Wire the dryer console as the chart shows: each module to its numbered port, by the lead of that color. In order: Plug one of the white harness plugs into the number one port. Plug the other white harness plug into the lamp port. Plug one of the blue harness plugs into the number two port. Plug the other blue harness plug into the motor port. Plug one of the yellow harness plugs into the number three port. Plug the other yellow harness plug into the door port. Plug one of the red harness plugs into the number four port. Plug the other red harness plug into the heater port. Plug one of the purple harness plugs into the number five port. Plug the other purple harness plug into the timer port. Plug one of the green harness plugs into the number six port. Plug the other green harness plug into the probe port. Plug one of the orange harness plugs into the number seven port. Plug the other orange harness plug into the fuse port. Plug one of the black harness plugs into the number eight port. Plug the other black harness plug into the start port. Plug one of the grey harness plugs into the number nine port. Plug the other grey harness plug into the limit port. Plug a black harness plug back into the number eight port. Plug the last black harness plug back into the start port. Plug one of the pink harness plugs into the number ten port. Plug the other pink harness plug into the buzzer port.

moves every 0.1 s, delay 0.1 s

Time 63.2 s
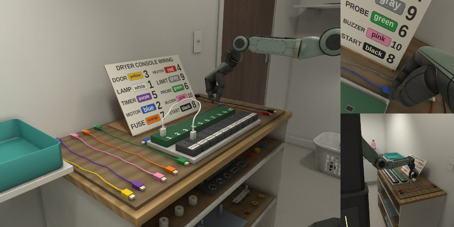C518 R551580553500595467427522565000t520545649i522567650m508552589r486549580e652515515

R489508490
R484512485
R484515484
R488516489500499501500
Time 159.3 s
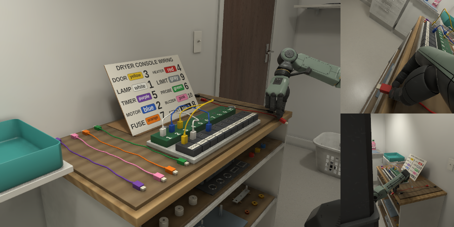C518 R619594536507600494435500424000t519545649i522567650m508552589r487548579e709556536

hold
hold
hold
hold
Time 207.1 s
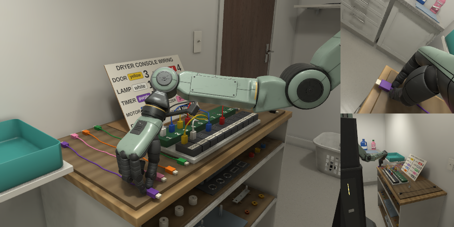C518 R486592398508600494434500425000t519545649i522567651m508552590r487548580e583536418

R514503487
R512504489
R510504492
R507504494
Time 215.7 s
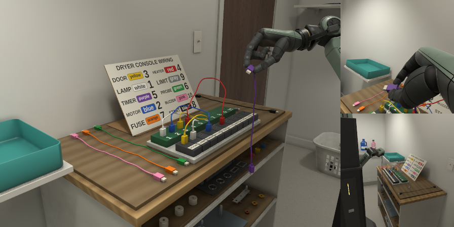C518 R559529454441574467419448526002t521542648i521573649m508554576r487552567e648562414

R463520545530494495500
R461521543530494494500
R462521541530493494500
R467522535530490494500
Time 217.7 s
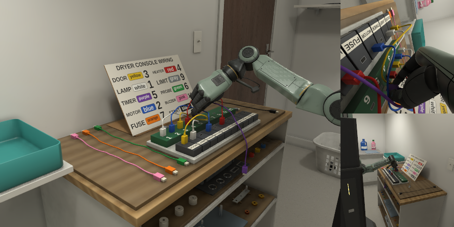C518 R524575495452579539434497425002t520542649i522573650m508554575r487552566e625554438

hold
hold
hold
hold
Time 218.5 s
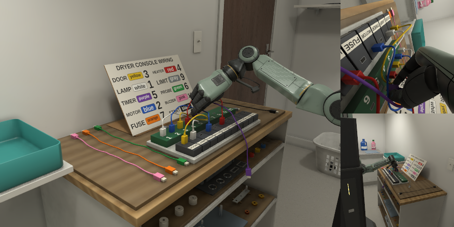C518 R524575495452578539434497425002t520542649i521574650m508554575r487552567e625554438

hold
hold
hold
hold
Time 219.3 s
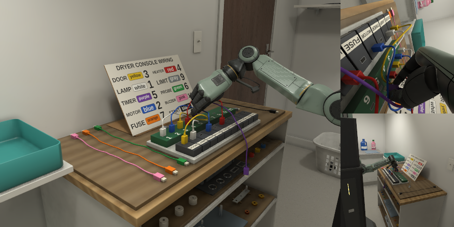C518 R524575495452578539434497425002t520542649i521574650m508554575r487552567e625554438

hold
hold
hold
hold
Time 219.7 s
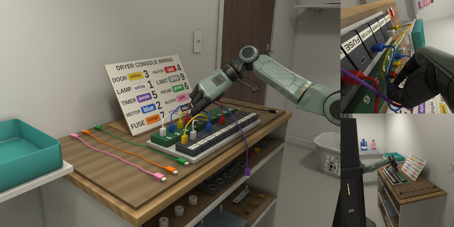C518 R524575495452578539434497425002t519542649i521574650m508554575r487552567e625554438

hold
hold
hold
hold
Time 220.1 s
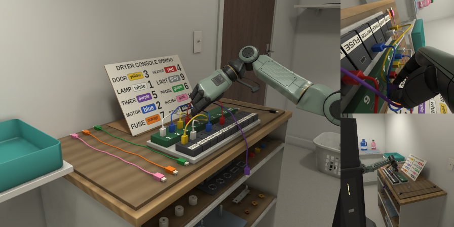C518 R524575495452578539434497425002t519542649i521574650m508554575r487552567e625554438

hold
R502502500498501501500
R503503500496501502500
R502503500
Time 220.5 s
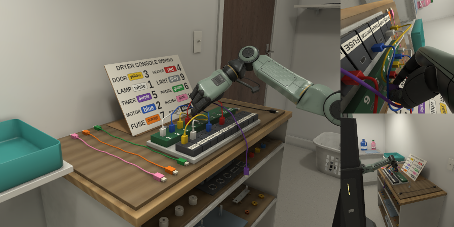C518 R525576495451579538434495425002t519542649i521574650m508554575r487552567e625554438

R501503500
R500504500500501500500
R500505500500502500500
R500505500499502501500
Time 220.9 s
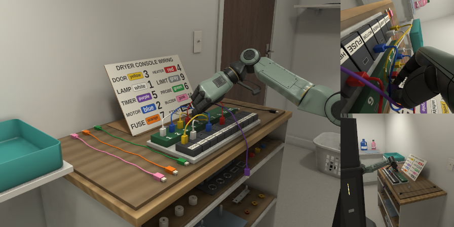C518 R525577495451579537433493426002t519542649i521574650m508554575r487552567e626555438

R500504500498502502500
R500503500t502517494i503482494m500500501
Rt503521493i504479493
Rt503524491i504476491
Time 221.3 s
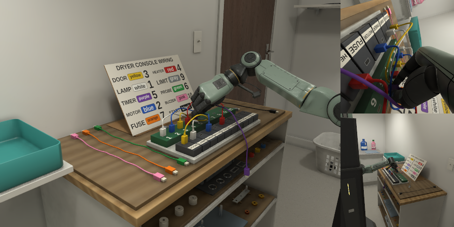C518 R525578494450579536431490428002t518542648i521574650m508554575r487552567e627555437

Rt504527489i505473489
Rt505530488i505470487
Rt505532486i505466485
hold
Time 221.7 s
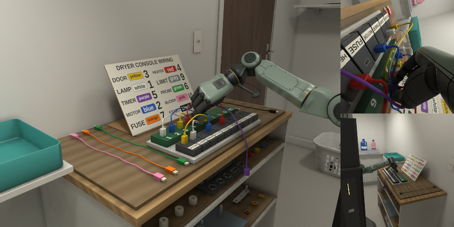C518 R525578494450579536432490428001t518544648i525574651m508554576r487552567e627555437

hold
hold
hold
hold
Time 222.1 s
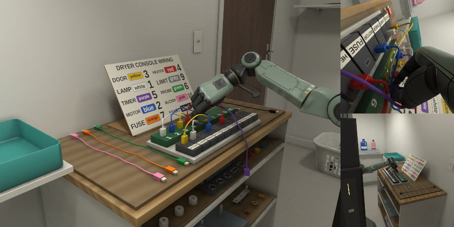C518 R525579494450579536432490428001t517544648i521574650m508554576r487552567e627555437

hold
hold
hold
hold
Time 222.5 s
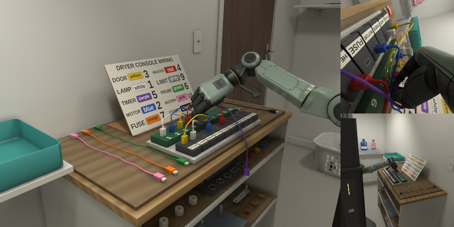C518 R525579494450579536432490428001t517544648i521574650m508554576r487552567e627555437

hold
hold
R500502502499501501500
R501504502498502503500
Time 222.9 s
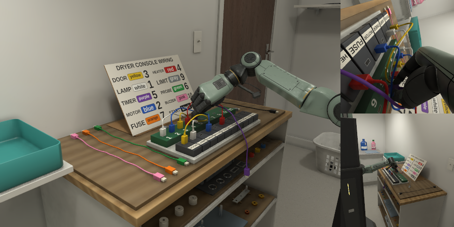C518 R525579494450579536432490428001t517544648i521574650m508554576r487552567e627555437

R501505502497502503500
R501506502497502502500
R500508502498502502500
R500509502498502502500
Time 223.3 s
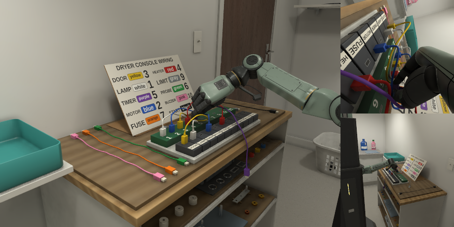C518 R525579495448578535430484430001t516544648i521574650m508554576r487552567e628556436

R500509502
hold
hold
R499508501500501500500
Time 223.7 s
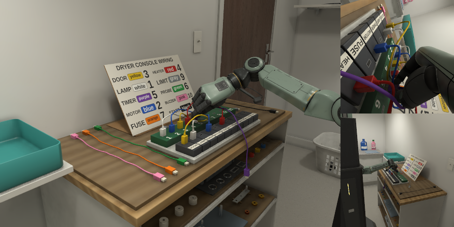C518 R525580495446577534429481432000t516545648i521574650m508554576r487552567e629556435

R500509501
R500511501500500500500
R499512502500500501500
R499513502499501501500
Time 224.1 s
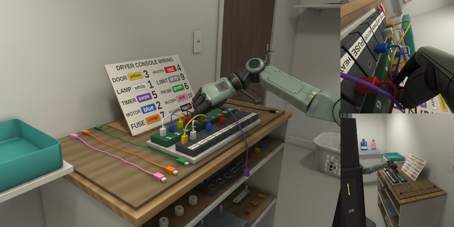C518 R525580494445576535429480432000t515545647i521574650m508554576r487552567e630556435

R499515502498500500500
R499516503498500500500
R498513503
R500510502499500500500
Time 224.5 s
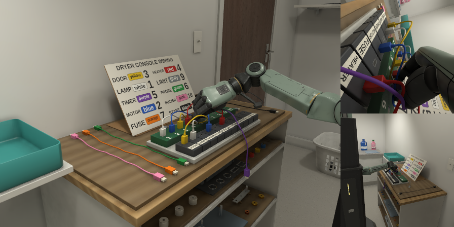C518 R525583495443575533430477433000t512546647i521574650m508554576r487552567e631557434

hold
hold
R498509502
R498508502t511529488i506466485
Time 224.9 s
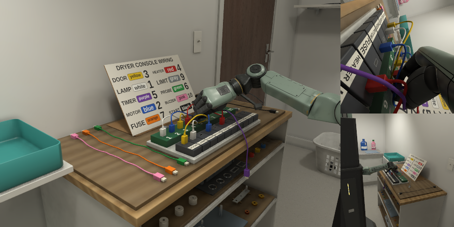C518 R526583495442575533430475433000t512546647i521574650m508554576r487552567e631557434

R499503501t510520493i504474490m500500502r500499503
R499498500t508503499i501490496m500499505r500497508
R499498500t508491502i500501500m500497510r500498507
R500498500t507490502i499503500m499499510r500498508
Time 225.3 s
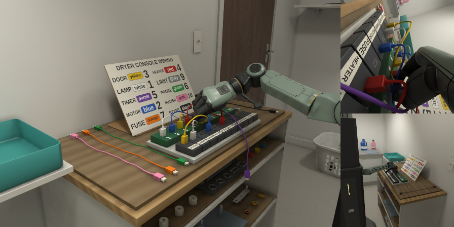C518 R526582494443576532430476433000t513544647i521574650m509554578r487550571e631557434

Rt507491501i499504500m499500507r500499506
Rt505492501m500501504
R502500499t505493501i500501500
R504497498501500501500
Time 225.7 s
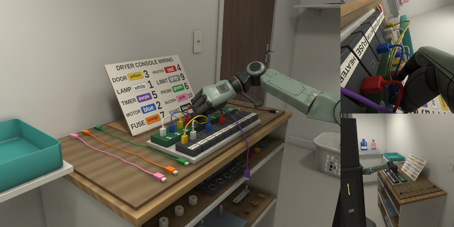C518 R526581494443576533430476433009t518537648i520578650m508552588r487548579e631557434

R508492496503501502500t504495501i500499500
R511485493504501503500
R514475491507501505500t499502500
R517469489510501507500t497504500
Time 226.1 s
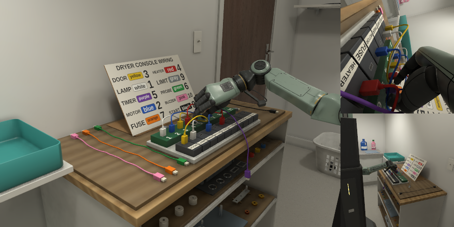C518 R528578493442573536430477433015t523531649i521578650m508552589r487548580e634558431

R520466487512501508500
R523468485512502507500
R529479483510504505500
R534493481508505503500
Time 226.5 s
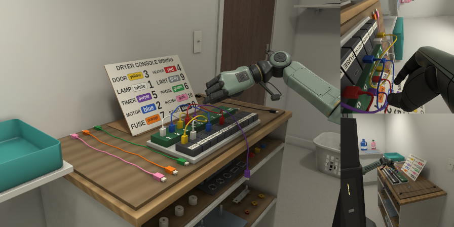C518 R537563488436559549430481431011t520535649i521577650m508552589r487548580e643561420

R539510478505505500500
R544523476501506497500
R546529475499507496500
R547532475499508495500
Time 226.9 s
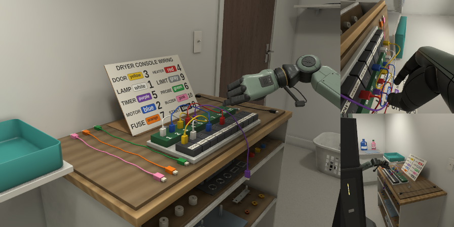C518 R554565479440555558425486435011t520535649i521577650m508552589r487548580e657561401

R546534476498508493500
R543535477497508493500
R534537481497507493500
R525540486496505492500
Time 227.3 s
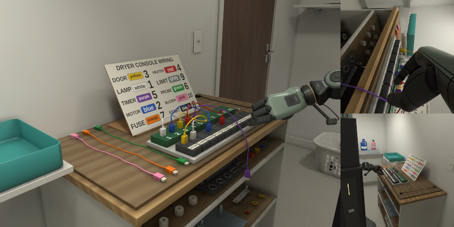C518 R575580468451561562417491445011t520535649i521577650m508552589r487548580e668556379

R516543492496502492500
R508545497496500493500
R502541499497500494500
R500535499497499495500
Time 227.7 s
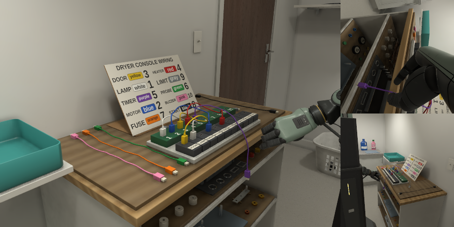C518 R583598464461569561414497448011t520535649i521577650m508552589r487548580e670553373

R501525499498499497500
R501516499499500498500
hold
R500502500
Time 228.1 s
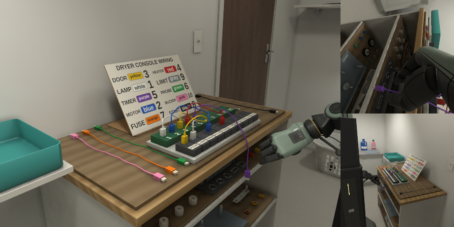C518 R583610464464573558415500448011t520535649i521577650m508552589r487548580e670554376

hold
hold
R494504502500495497500t500498500i500502500
R488510505501490493500t500497500i500503500
R482516508502487489500
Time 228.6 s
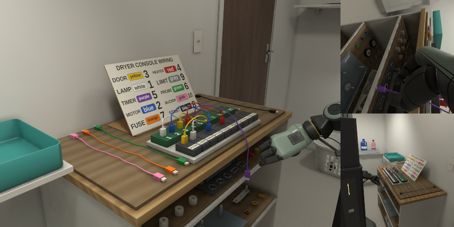C518 R582612464464573557416502445011t520535649i521578650m508552589r487548580e669555378

R479520509502485488500
R482520511501488491500
R487518511501493495500
R491515509500497497500
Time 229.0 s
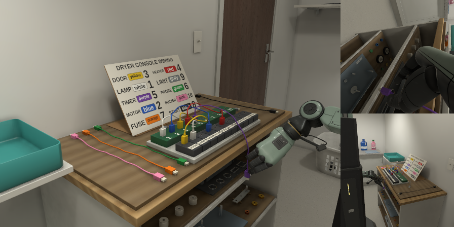C518 R574620468464577553430515430015t520532649i521580650m508552589r487548580e663560393

R494512507
R496509506
R497507504
hold
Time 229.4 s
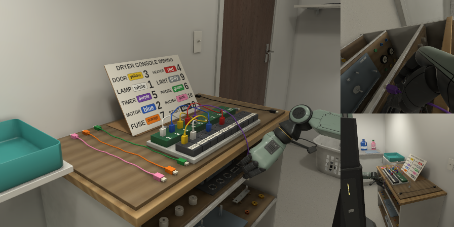C518 R571626472465578552432517428015t520532649i521580650m508552589r487548580e659561398

R500500501
hold
hold
Rt500504500i500498500
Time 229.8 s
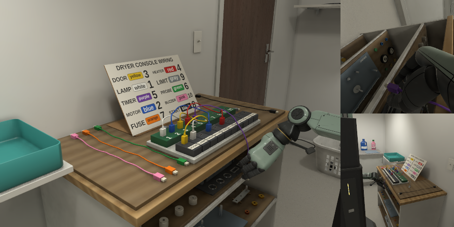C518 R571627472465578552432517429015t520532649i521580650m508552589r487548580e659561399

Rt500507500i500495500
hold
Rt500506500i500495500
Rt500505500i501495500
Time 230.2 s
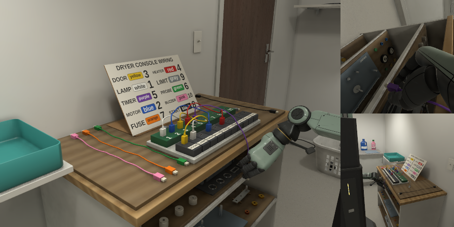C518 R571627472465578552432517429006t520538649i521576650m508552589r487548580e659561399

Rt500505500i501495500
Rt500505500i501495500
Rt500506498i500494498
Rt502520493i503480493m500500497r500500497
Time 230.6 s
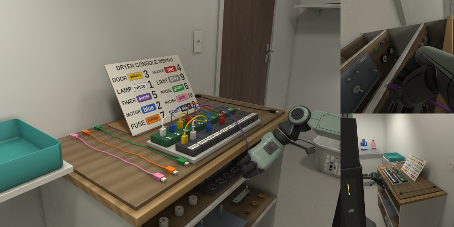C518 R571627472465578552432517429001t519542650i521572651m508552589r487548580e659561399

Rt504532486i506469486m500500496r500500496
Rt504535484i506466484
Rm500500496r500500496
Rm500500496
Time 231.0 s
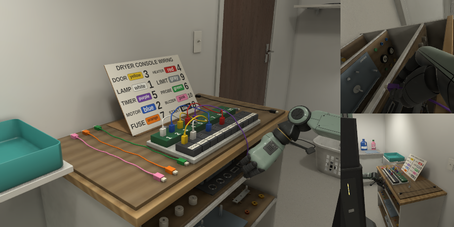C518 R571627472465578552432517429000t518545648i522570650m508553585r487548576e659561399

Rm500500496r500500497
Rt507532486m500500496r500501497
hold
Rm500500496r500501497
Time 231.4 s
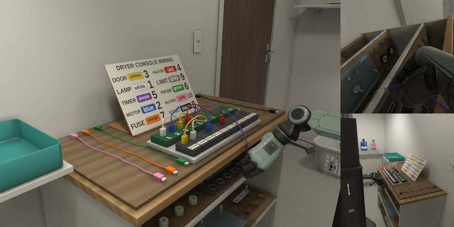C518 R571627472465578552432517429000t515546648i523570650m508553580r487549572e659561399

hold
Rm500501497r500501497
hold
hold
Rr500501499
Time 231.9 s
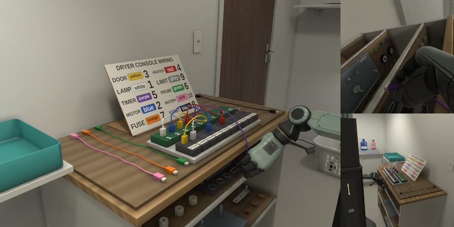C518 R571627472465578552432517429000t515546648i523570650m508554576r487551568e659561399

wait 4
R503498497
R506496494501501501500
R511491489
R514485485501502500500
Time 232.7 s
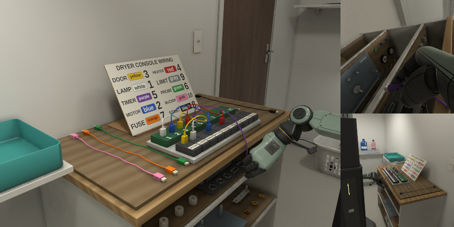C518 R572626471465578553432517429000t515546648i523570650m508554576r487551567e660561397

R512476484501503498500
R507467483501504497500
R499456483502506496500
R492447485503508495500
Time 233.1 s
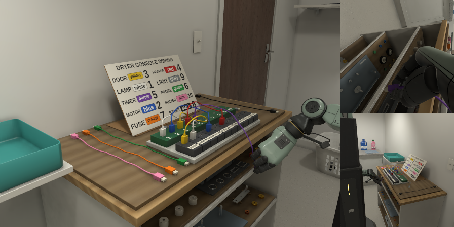C518 R577615464469577555429520432000t515546648i524570650m508554576r487551567e667558389

R487443487503511497500
R485442488502514500500
R482444489502516503500
R478447490501518506500
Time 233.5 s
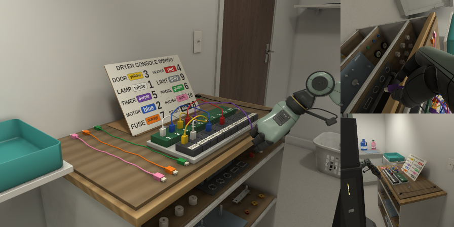C518 R573591458482576562420526446000t515546648i524570650m508554576r487551567e673558394

R472453491499520508500
R465458494498522510500
R457464497497524512500
R450469498496525513500
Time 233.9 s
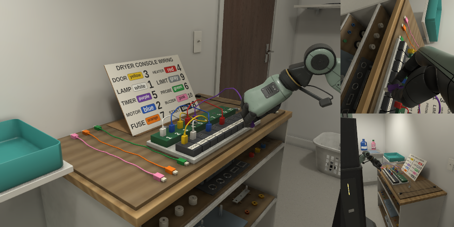C518 R562569455493575566405515473000t515546648i524570650m508554576r487551567e663561405

R448472499496526513500
R450474500496527514500
R453476500496527515500
R455477500496527515500
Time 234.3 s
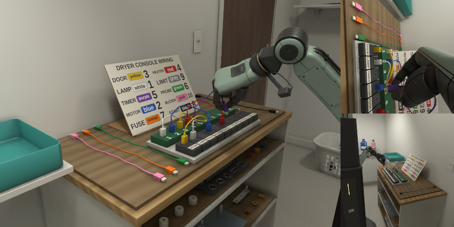C518 R540557454504579562401495513000t515546648i524570650m508554576r487551567e637561411

R462484502498527513500
R470495504499528511500
R481510508502528508500
R492524511504527505500
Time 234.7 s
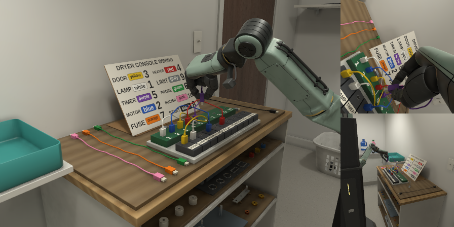C518 R523550454513583554418478553000t515546648i524570650m508554576r487551567e614555410

R501534513506524502500
R506539513508519499500
R507537511507513497500
R506533508504507495500
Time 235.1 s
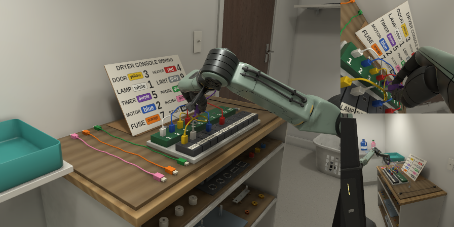C518 R523563460530579554443470577000t515546648i524570650m508554576r487551567e608552409

R504526505502503494500
R502519503501501495500
R501512501500500497500
R500507500499499498500
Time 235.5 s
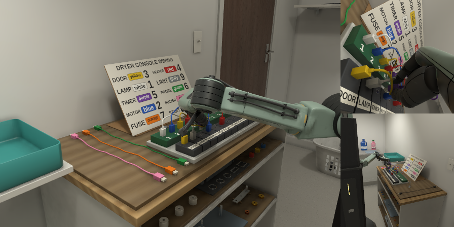C518 R525575462540573555447470579000t515546648i524570650m508554576r487551567e607552409

R500503500
hold
hold
hold
hold
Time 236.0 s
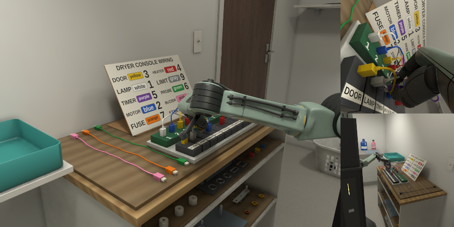C518 R525577462541573554446472579000t515546648i524570650m508554576r487551567e607552409

R500502500502501502500
R500504499504502503500
R500504499503501502500
R500503499
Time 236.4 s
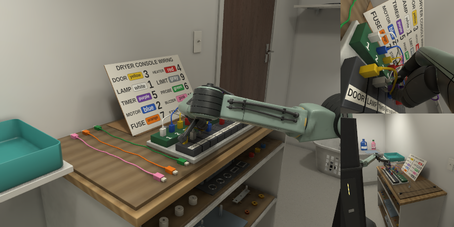C518 R525578462540572556448468579000t515546648i524570650m508554576r487551567e607552409

R501504500500501500500
R501505500
R500505500502502501500
R500505500503502502500
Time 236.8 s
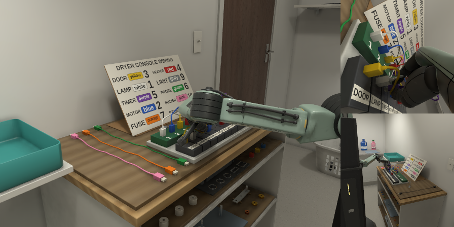C518 R525579462540572556449467579000t515546648i524570650m508554576r487551567e607552409

hold
hold
hold
R501504500
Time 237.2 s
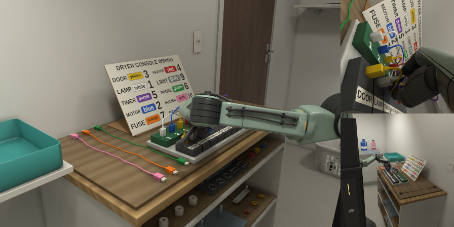C518 R525580462540571557451464579000t514547647i524570650m508554576r487551567e606552408

R501505500500501500500
R501506501
R501506501501502501500
R501507500502502501500
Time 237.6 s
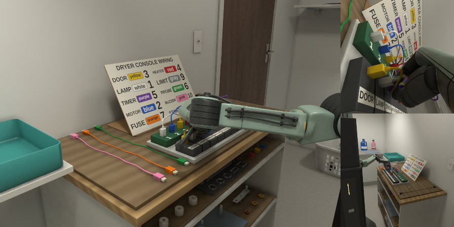C518 R525581462540571558452463579000t513547647i523570650m508554576r487551567e606551408

R501509500502502501500
hold
R502507501500500500500
hold
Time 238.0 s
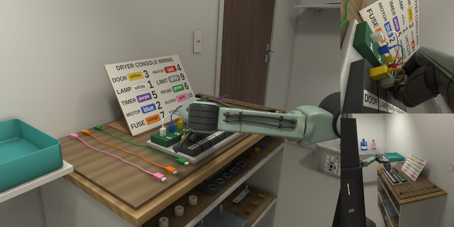C518 R525581462540570559455459579000t511549647i523570650m508554576r487551567e605551408

hold
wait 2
R502508501500501499500
R503509501501501500500
R503511501501500500500
